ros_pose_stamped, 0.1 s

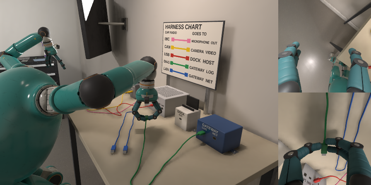R 365 -447 53, -1 0 -100, -74 68 1, 9, tips 0 -15 129, 12 9 130, -12 12 131. L 339 419 165, 24 9 -97, 33 -94 0, 126, tips 0 75 145, 12 -74 147, -12 -74 147. Base. Camera -184 -991 432, 65 69 -31, 73 -68 0
right_pose: {position: {x: 0.3651, y: -0.4467, z: 0.0526}, orientation: {x: 0.402, y: -0.915, z: -0.003, w: 0.005}}
right_gripper: {position: 0.0092}
right_thumb: {thumb_x: 0.0000, thumb_y: -0.0154, thumb_z: 0.1286}
right_index: {index_x: 0.0115, index_y: 0.0094, index_z: 0.1296}
right_middle: {middle_x: -0.0115, middle_y: 0.0125, middle_z: 0.1308}
left_pose: {position: {x: 0.3394, y: 0.4189, z: 0.1648}, orientation: {x: -0.977, y: -0.168, z: -0.127, w: 0.022}}
left_gripper: {position: 0.1261}
left_thumb: {thumb_x: 0.0000, thumb_y: 0.0751, thumb_z: 0.1454}
left_index: {index_x: 0.0115, index_y: -0.0741, index_z: 0.1465}
left_middle: {middle_x: -0.0115, middle_y: -0.0741, middle_z: 0.1465}
base: {forward: 0.0000, left: 0.0000, turn_left: 0.000}

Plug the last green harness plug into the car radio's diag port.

right_pose: {position: {x: 0.3920, y: -0.4188, z: 0.0664}, orientation: {x: 0.295, y: -0.955, z: -0.013, w: 0.016}}
right_gripper: {position: 0.0000}
right_thumb: {thumb_x: 0.0000, thumb_y: -0.0094, thumb_z: 0.1256}
right_index: {index_x: 0.0115, index_y: 0.0059, index_z: 0.1276}
right_middle: {middle_x: -0.0115, middle_y: 0.0055, middle_z: 0.1278}
left_pose: {position: {x: 0.3399, y: 0.4190, z: 0.1646}, orientation: {x: -0.977, y: -0.168, z: -0.127, w: 0.022}}
